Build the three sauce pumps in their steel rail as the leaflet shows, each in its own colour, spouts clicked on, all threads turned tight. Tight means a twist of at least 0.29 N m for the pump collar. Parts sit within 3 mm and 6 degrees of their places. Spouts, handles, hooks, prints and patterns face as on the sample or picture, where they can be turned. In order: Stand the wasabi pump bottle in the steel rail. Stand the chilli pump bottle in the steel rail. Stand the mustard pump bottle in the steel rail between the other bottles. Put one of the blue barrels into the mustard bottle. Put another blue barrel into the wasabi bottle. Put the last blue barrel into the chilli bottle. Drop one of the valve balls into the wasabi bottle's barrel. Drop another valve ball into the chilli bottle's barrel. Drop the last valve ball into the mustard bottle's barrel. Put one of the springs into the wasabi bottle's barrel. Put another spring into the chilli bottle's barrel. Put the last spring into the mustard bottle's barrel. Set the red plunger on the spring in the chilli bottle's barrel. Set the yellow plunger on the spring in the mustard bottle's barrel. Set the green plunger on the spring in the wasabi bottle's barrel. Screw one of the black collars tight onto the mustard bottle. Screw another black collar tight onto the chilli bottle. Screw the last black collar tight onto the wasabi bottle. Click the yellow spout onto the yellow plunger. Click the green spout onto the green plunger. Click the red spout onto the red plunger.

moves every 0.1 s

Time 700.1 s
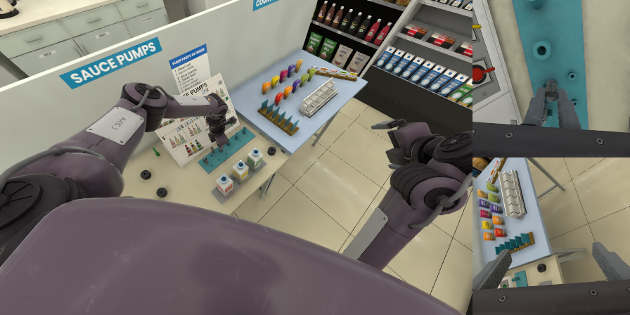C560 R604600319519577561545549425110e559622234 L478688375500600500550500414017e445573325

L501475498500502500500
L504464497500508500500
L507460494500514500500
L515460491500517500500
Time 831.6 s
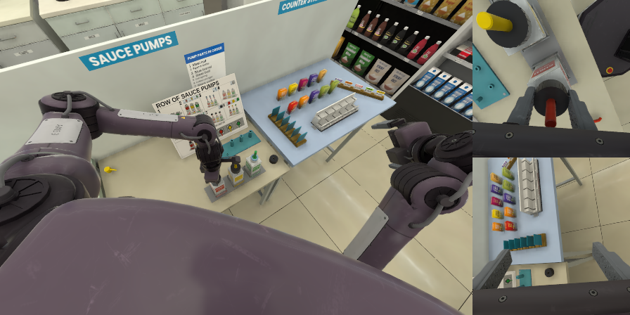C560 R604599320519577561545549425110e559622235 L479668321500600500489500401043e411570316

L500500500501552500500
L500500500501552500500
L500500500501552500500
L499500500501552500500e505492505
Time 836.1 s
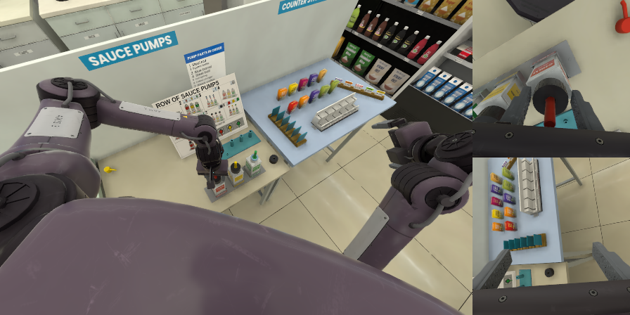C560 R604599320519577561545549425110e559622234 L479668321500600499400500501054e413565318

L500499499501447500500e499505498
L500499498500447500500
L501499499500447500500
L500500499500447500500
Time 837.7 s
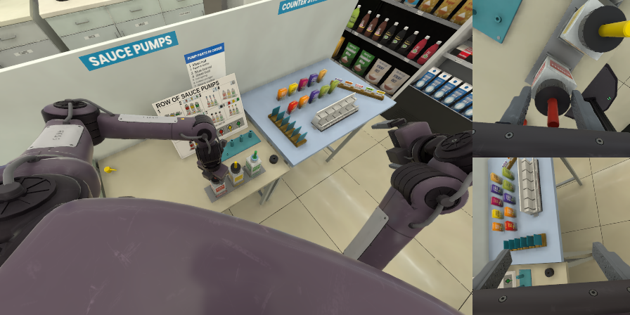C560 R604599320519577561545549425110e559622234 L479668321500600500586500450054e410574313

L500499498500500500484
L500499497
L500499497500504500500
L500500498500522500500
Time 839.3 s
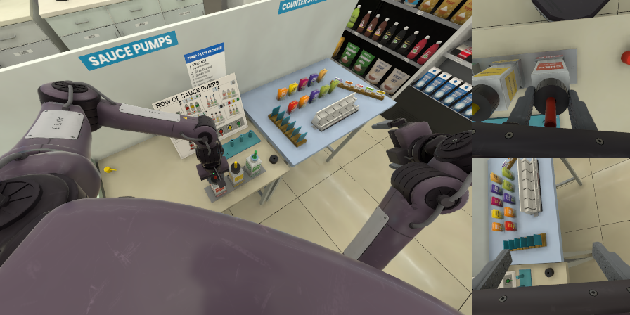C560 R604599320519577561545549425110e559622235 L479668321500600500404500473043e413566318

L500500498500552500500
L500500498500552500500e506491505
L500500499500552500500
L500500499500552500500
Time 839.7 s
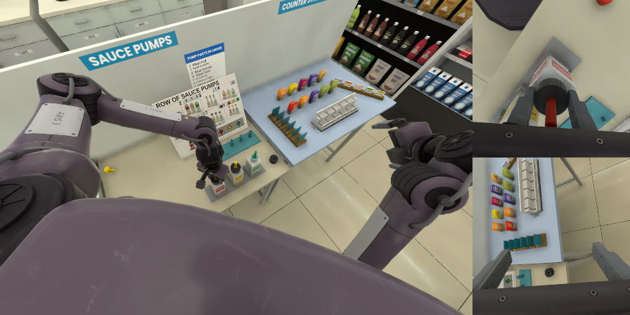C560 R604599320519577561545549425110e559622234 L479668321500600500413500550043e415562320

L500500499500552500500
L500500499500552500500
L500500499500552500500e508491505
L500500499500552500500
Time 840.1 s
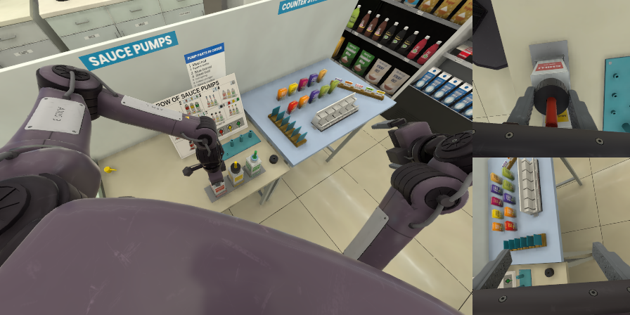C560 R604599320519577561545549425110e559622234 L479669321500600500475500597043e417559321

L500500499500552500500
L500500499500552500500
L500500499500552500500e511490505
L499500499500552500500
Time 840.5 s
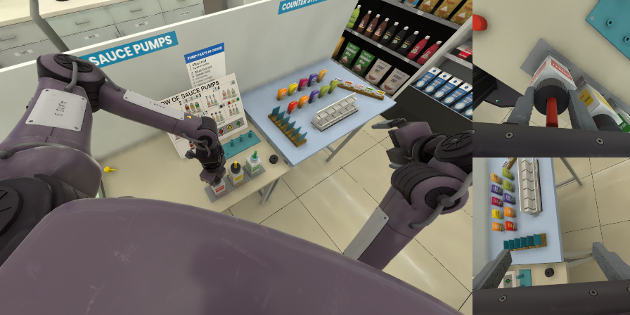C560 R604599320519577561545549425110e559622235 L479669321500600500552500585043e420555323

L500500499500549500500
L500500499500530500500
L500500499500510500500
hold
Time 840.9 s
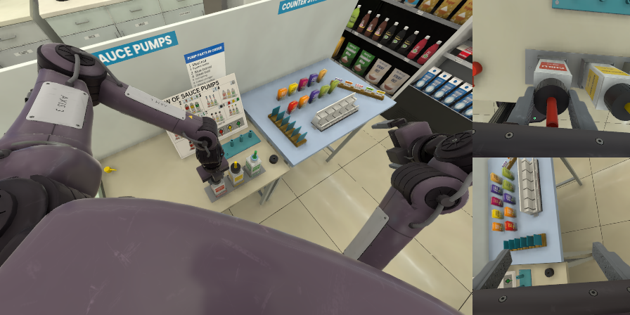C560 R604599320519577561545549425110e559622234 L479669321500600500585500552043e421552324

hold
L500500499500500500511
hold
hold
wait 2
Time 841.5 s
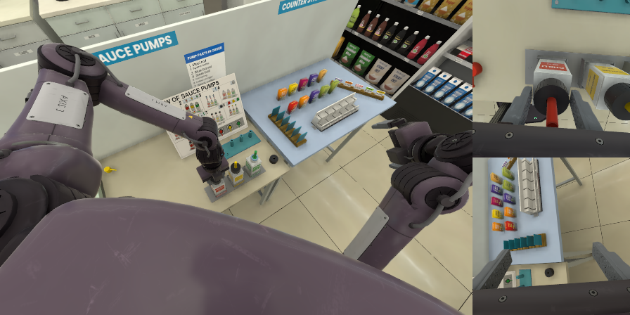C560 R604599320519577561545549425110e559622234 L479669321500600500585500552054e421552324

hold
L500499499500488500500
L500499499500466500500
L499499499500452500500
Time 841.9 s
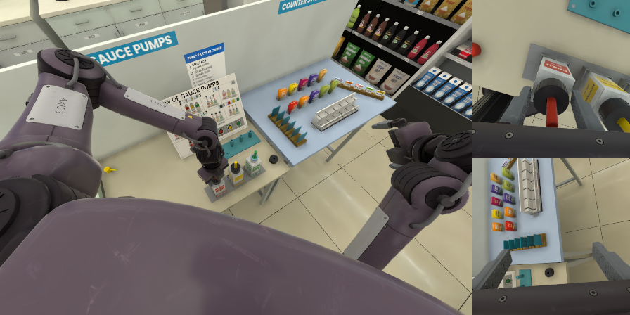C560 R604599320519577561545549425110e559622234 L479669321500600500563500578054e420554323

L499499499500448500500e495508497
L500499499500447500500
L501499499501448500500
L500500499500448500500
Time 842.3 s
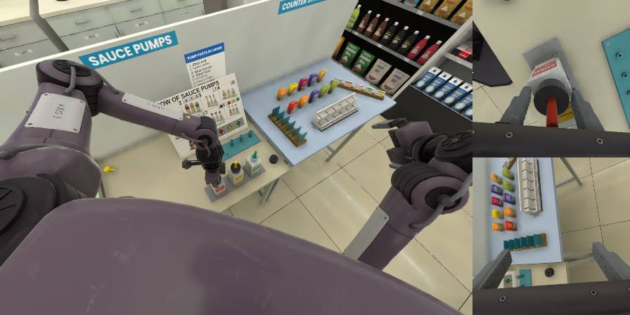C560 R604599320519577561545549425110e559622235 L479668321500600500498500600054e417558322

L500500499500447500500
L500499499500448500500
L500499499500448500500e498508497
L500500499500448500500
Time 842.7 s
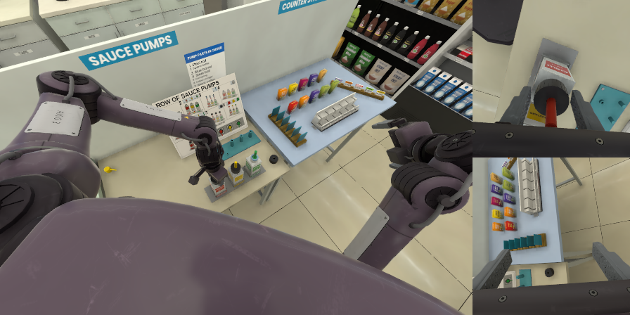C560 R604599320519577561545549425110e559622235 L479668321500600500426500567054e415562320

L500500499500447500500
L500499499500447500500e499505498
L500499499500448500500
L500499499500448501500
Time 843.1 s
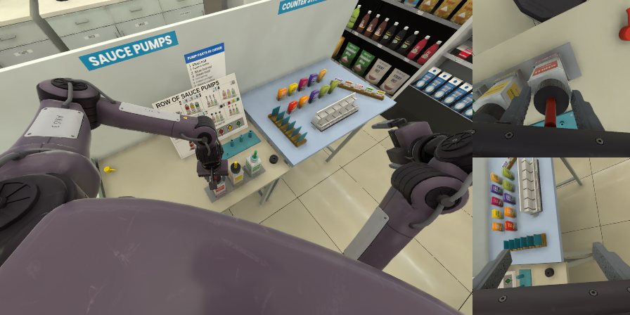C560 R604599320519577561545549425110e559622234 L479669321500600500401500483054e413565318

L500500499500447501500
L501500499501447500500
L500499499501448500500
L500499499500448500500e499505498
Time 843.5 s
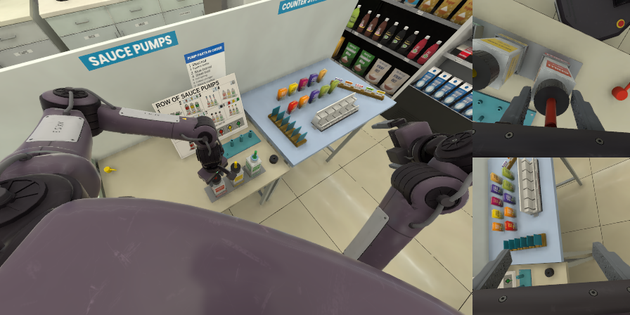C560 R604599320519577561545549425110e559622234 L479669321500600500444500417054e412569316

L499500499500447500500
L500500499500447500500
L500499498500447500500
L500499499500448500500
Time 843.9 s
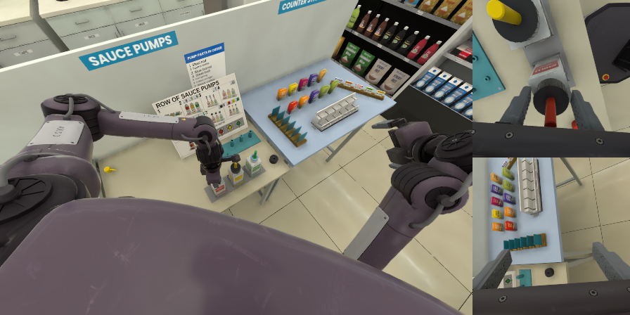C560 R604599320519577561545549425110e559622234 L479669321500600500522500402054e411572315

L500499499500448500500e500504498
L500500499500448500500
L501500499500448500500
L500500498500460500500
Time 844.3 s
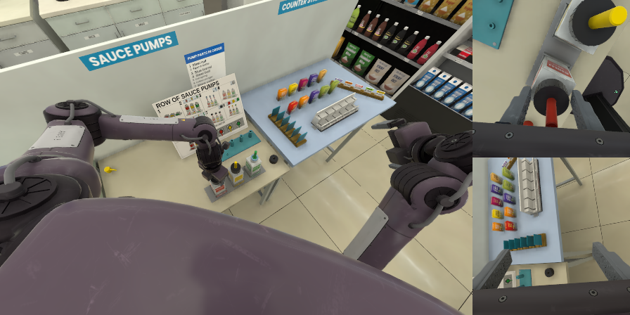C560 R604599320519577561545549425110e559622234 L479669321500600500584500446054e410575313

L500499499500481500500
hold
hold
L500499498500500500479
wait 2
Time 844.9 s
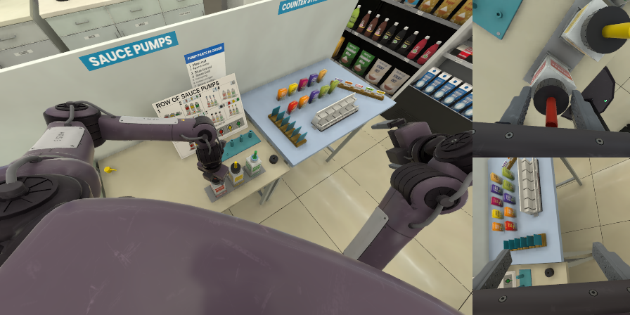C560 R604599320519577561545549425110e559622234 L479669321500600500589500454054e410575312

L500500499
hold
hold
L500500499501504500500
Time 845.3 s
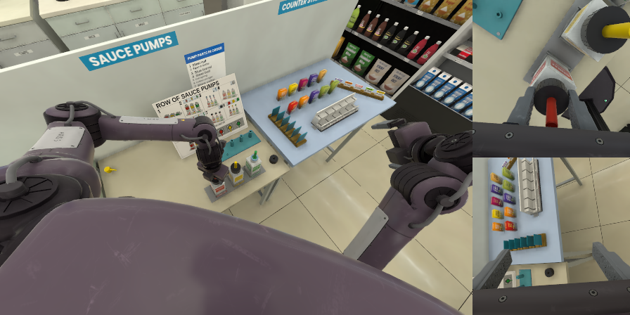C560 R604599320519577561545549425110e559622234 L479669321500600500589500454043e410576313

L500500499500522500500
L500500499500541500500e503493505
L500500499500549500500
L501500499500550500500
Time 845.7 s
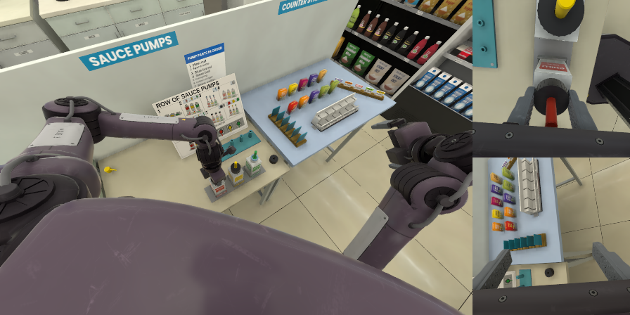C560 R604599320519577561545549425110e559622234 L479669321500600500546500411043e411573314

L500500499500551500500
L500500499500552500500
L500500499500553500500e503493505
L501500499500552500500
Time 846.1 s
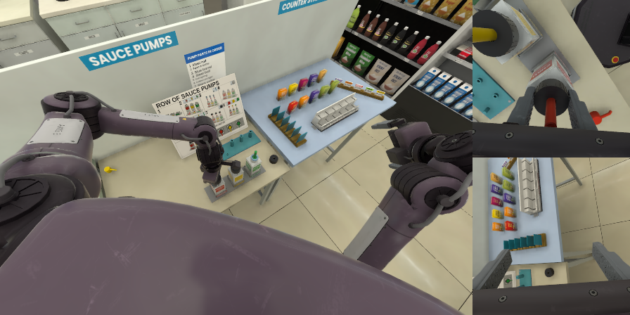C560 R604599320519577561545549425110e559622235 L479669321500600500472500404043e411571315

L500500498500553500500
L500500498500554500500e503491505
L500500499500554500500
L500500499500555500500
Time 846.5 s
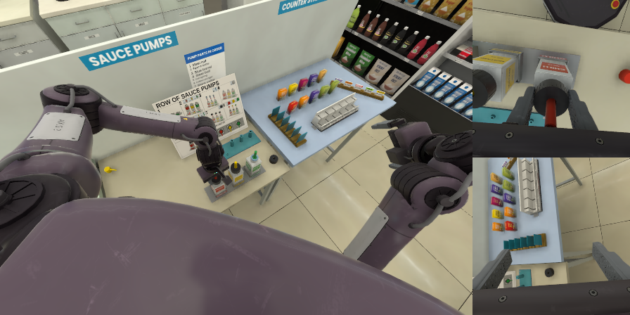C560 R604599320519577561545549425110e559622234 L479669321500600500413500451043e413568317

L500499499500555500500
L500499499500553500500
L500500499500554500500e506490506
L500500499500554500500
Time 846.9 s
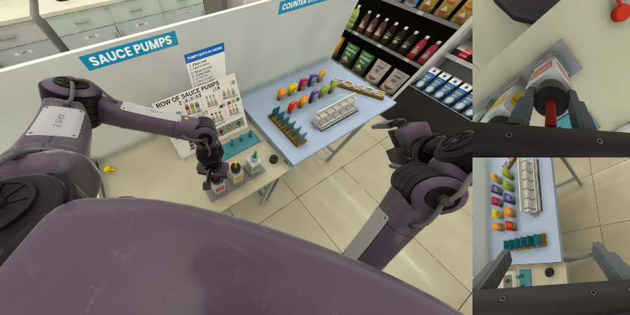C560 R604599320519577561545549425110e559622234 L479669321500600500404500527043e414564319

L500500499500554500500
L500500498500554500500
L500499498500554500500
L500499499500551500500
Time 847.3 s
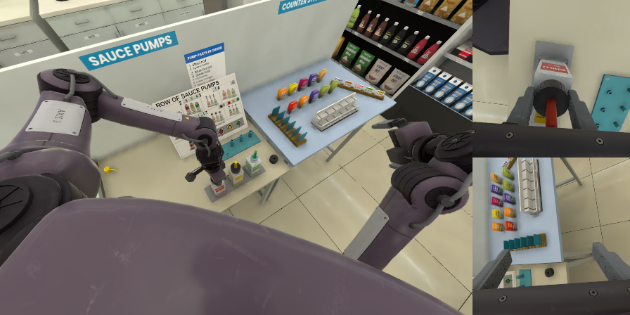C560 R604599320519577561545549425110e559622234 L479669321500600500449500586043e415561320

L501499499500533500500
hold
hold
hold
L500499499500513500500e504494503
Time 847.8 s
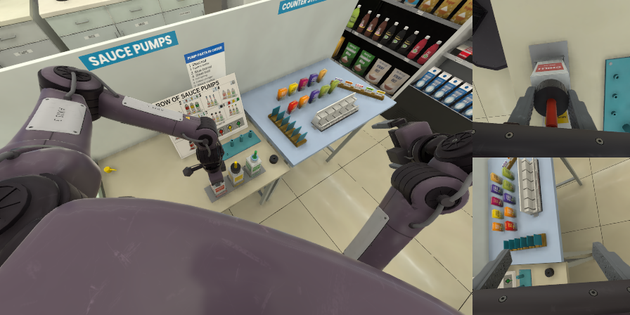C560 R604599320519577561545549425110e559622234 L479669321500600500466500594042e416560321

L500499499500523500500
L500499499500519500500
hold
hold
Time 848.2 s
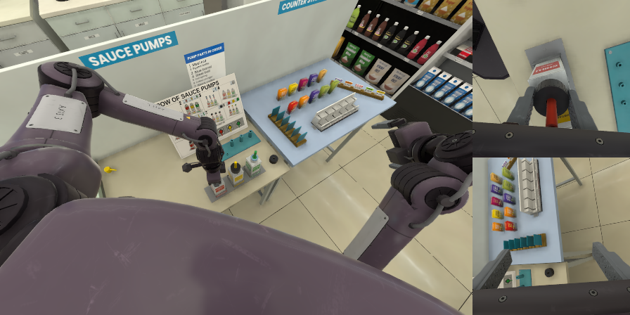C560 R604599320519577561545549425110e559622234 L479669321500600500484500599043e417559322

L500500499500504500518
hold
hold
hold
hold
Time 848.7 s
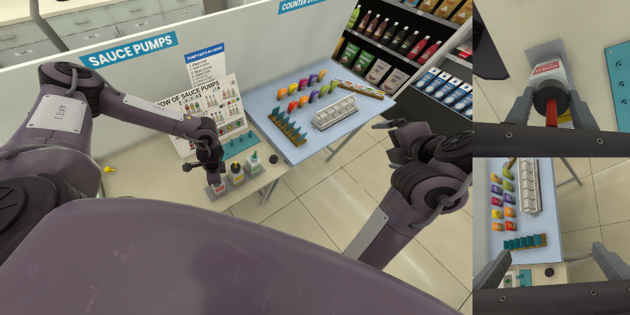C560 R604599320519577561545549425110e559622234 L479669321500600500485500599054e417559322

L500499499
hold
hold
hold
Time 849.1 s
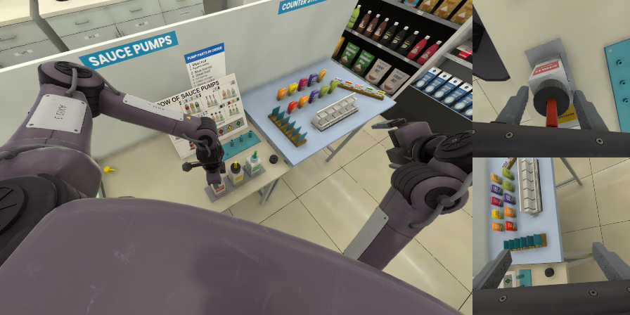C560 R604599320519577561545549425110e559622234 L479669321500600500487500599061e417558322

L500488499
L500476499
L500463499
L502456499
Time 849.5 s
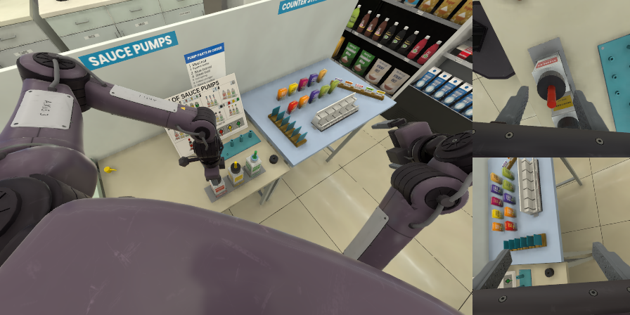C560 R604599320519577561545549425110e559622234 L479657321500600500487500599061e415554321

L514458501500504500500
L525467503500508500500
L527480504500508501500
L522490504500506501500
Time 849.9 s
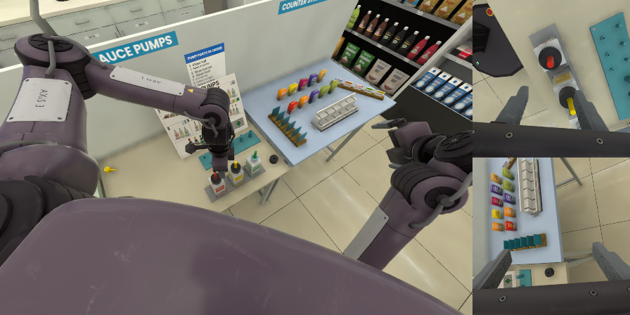C560 R604599320519577561545549425110e559622235 L488645323500600500496500600061e420548324

L512496501
L503498499
hold
hold
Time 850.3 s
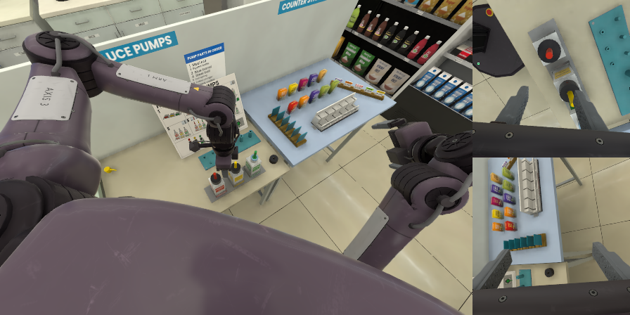C560 R604599320519577562545549425110e559622234 L491644323500600500499500600061e423547325

hold
hold
L500500500
L500501500
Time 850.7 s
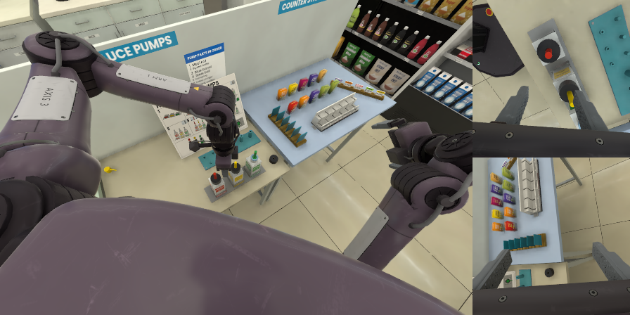C560 R604599320519577561545549425110e559622234 L490644323500600500498500600061e423547325

hold
hold
hold
B503501496
B512503483
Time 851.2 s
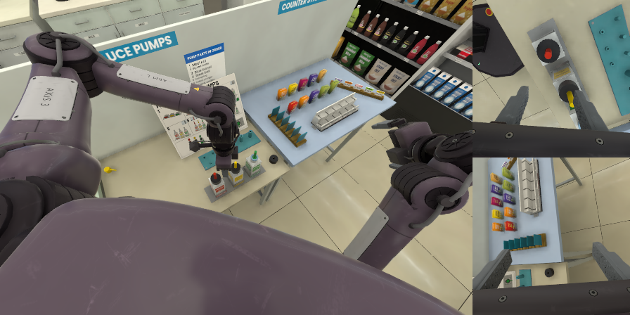C560 R604599320519577562545549425110e559622235 L491645323500600500499500600061e423547325

B524505467
B533506456
B536507454
B532507459
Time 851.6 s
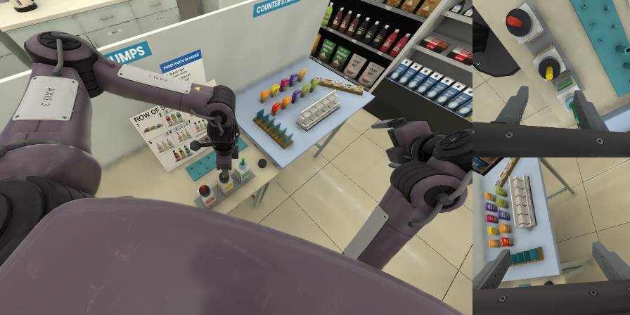C560 R604599320519577561545549425110e560622235 L491645324500600500499500600061e424548325

B522505470
B509502486
hold
hold
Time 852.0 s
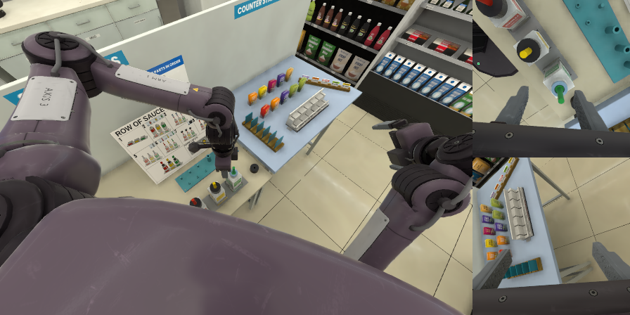C561 R603599318519577562545549425110e558622232 L490644322500600500499500600061e422547323

hold
hold
hold
hold
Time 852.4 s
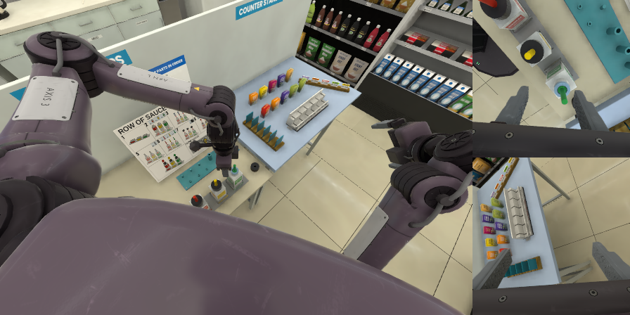C560 R604599320519577561545549425110e559622235 L491645324500600500498500600061e423548325

hold
hold
hold
L504505502500496500500
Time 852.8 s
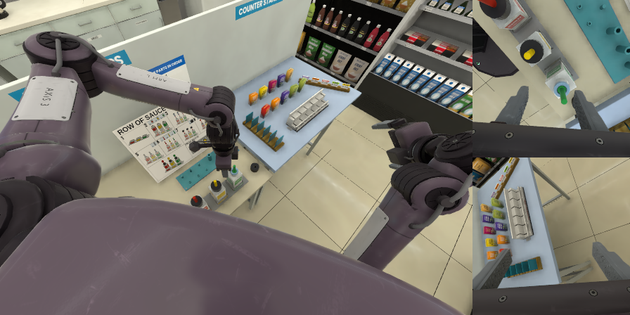C560 R604599319519577562545549425110e559622235 L491644323500600500499500600061e423547325

L510512508500492500500
L515517512500488500500
L518520513500484500500
L519523513501483500500
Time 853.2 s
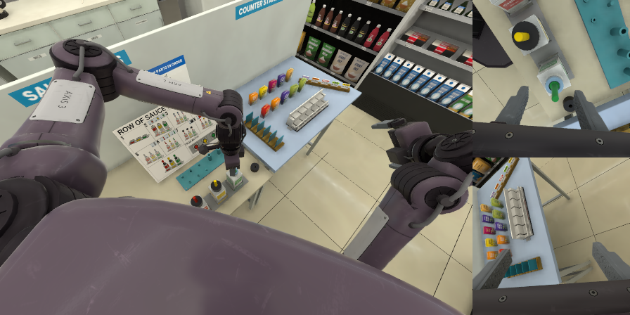C560 R604599320519577561545549425110e559622234 L496652328500600499480501598061e430552327

L520523514501482499500
L520523515500482499500
L520523515500482500500
L520524515501482500500
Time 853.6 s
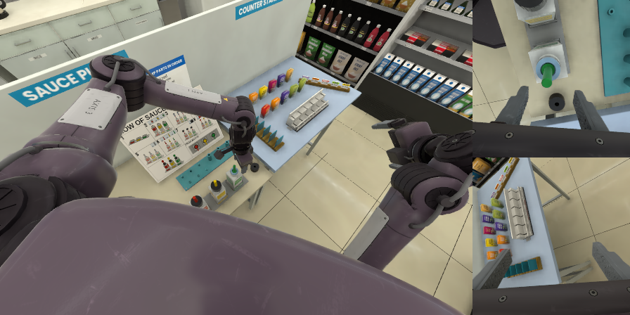C560 R604599320519577561545549425110e559622234 L504661334500600499458500591061e440560328

L520524515501482500500
L520523515501483500500
L520523514501483499500
L519524514500482499500
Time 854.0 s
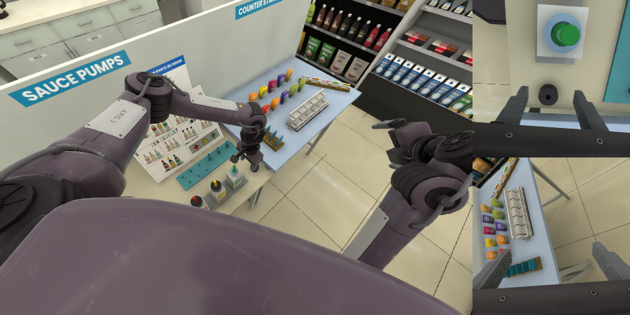C560 R604599319519577561545549425110e559622234 L514674342500600500432500573061e452568327

L518524514500482500500
L517524513501483500500
L515523512501485500500
L510519508501488500500
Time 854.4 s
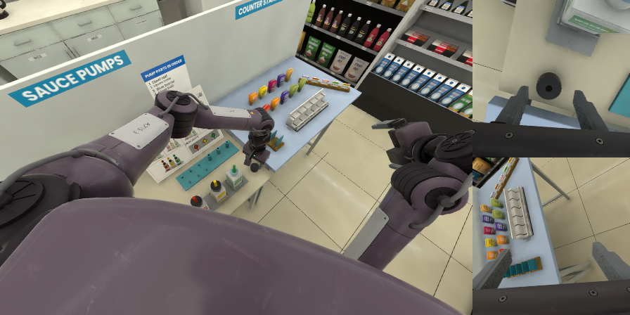C560 R604599319519577561545549425110e559622234 L522685349499600500415500553061e465577322

L505514504501491499500
L501507501
L499501500500499500500
hold
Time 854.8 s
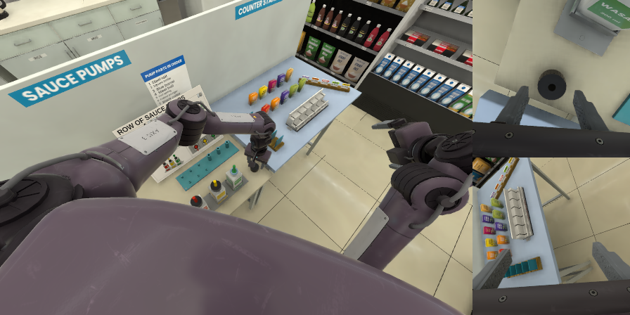C560 R604599319519577561545549425110e559622234 L524689350500600500411500546061e469579320

hold
hold
hold
L498498499
hold
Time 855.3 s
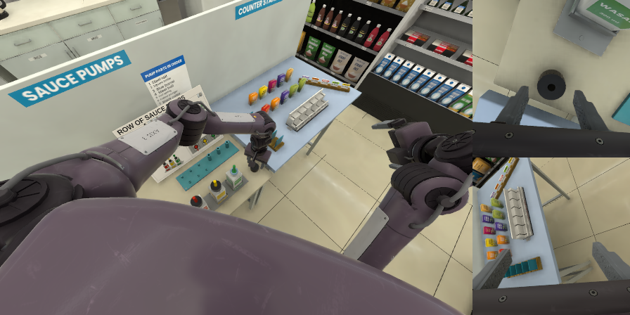C560 R604599319519577561545549425110e559622234 L523689350500600500411500546061e468579320

hold
hold
L498504498
L498510498
L499515498
